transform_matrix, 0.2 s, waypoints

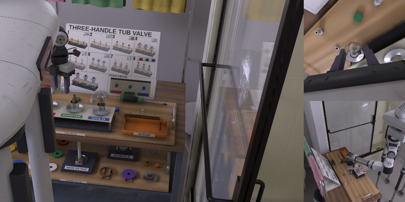R 695 -131 935, -1 1 -100, -53 -85 0, 46. Base. Camera -644 -339 1700, 85 -10 -52, -8 -99 7
matrix: 0.851 -0.526 -0.009 0.695 -0.526 -0.851 0.005 -0.131 -0.011 0.000 -1.000 0.935; gripper: 0.046
base: 0.000 0.000 0.000

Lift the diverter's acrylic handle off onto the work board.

matrix: 0.851 -0.526 -0.002 0.699 -0.526 -0.851 0.005 -0.129 -0.004 -0.003 -1.000 0.910; gripper: 0.042
